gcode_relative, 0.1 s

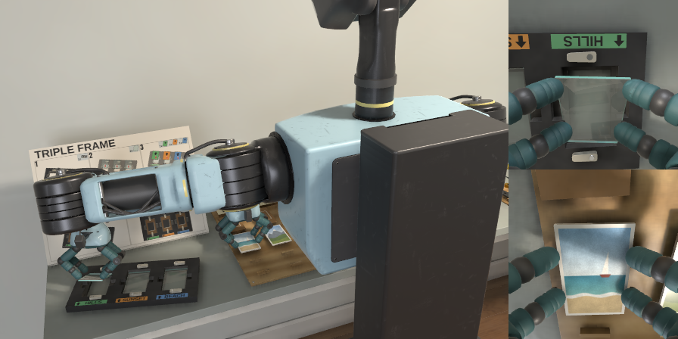R 432 131 7, 0 0 -100, 1 -100 0, 45, tips 19 -31 115, 19 30 114, -19 30 114, -19 -30 114. L 383 510 39, -25 14 -96, 29 96 6, 39, tips 19 27 112, 19 -28 112, -19 -24 110, -19 24 110. Base. Camera -619 423 726, 86 -27 -42, -32 -95 -5

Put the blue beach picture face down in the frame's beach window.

T1 G91 G1 X0.0 Y0.0 Z0.0 A0.0 B0.0 C0.0 S45.2
T1 M100 (index) 0.0 0.7 1.0
T2 G91 G1 X0.0 Y0.0 Z0.0 A0.0 B0.0 C0.0 S24.1
